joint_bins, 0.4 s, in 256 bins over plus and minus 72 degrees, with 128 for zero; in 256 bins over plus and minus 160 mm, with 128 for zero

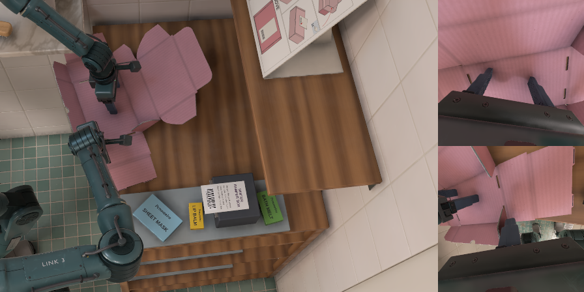R joints 78 13 -104 98 63 -58 98, 415 73 820, 20 31 -93, -4 -95 -32, 0. L joints 89 38 -123 87 88 -49 24, 510 221 776, 13 -6 -99, -44 -90 0, 76. Torso joints 384. Base. Camera 316 -525 2156, 27 32 -91, 90 -43 11

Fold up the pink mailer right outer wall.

130 127 125 124 128 122 126 0 128 128 128 128 128 128 128 177 128 128 128 128
